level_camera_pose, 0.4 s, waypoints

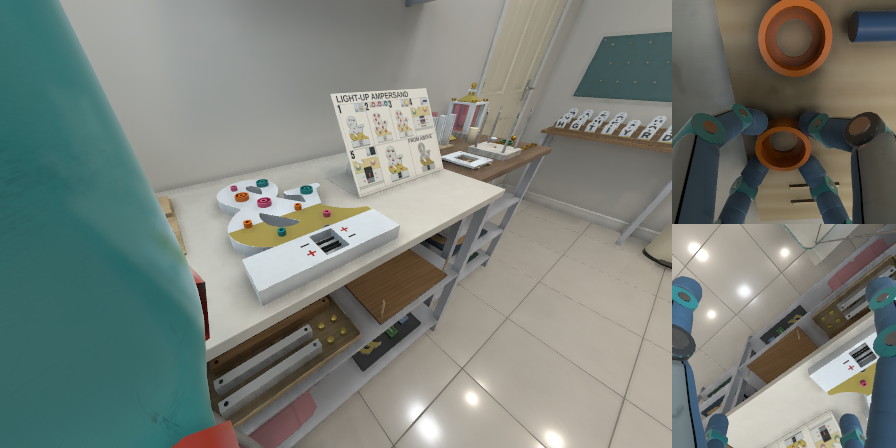R 186 -65 120, 0 100 0, -62 0 78, 126, tips 0 -73 123, 72 0 123, 0 72 123, -72 0 123. L -583 300 261, -1 100 1, 22 -1 98, 34, tips 0 23 124, 24 0 123, 0 -25 123, -24 0 123. Base. Head 52 34. Camera 319, 0 57 83, 100 0 0
R546484280500600500438500578126t500500500i500500500m500500500r500500500 L354575315499600501522499598034t500500500i500500500m500500500r500500500 B500500500 E500500

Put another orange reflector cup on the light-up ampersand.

L354573315499600501522499598016t500490496i485500494m500516494r514500494 E499499
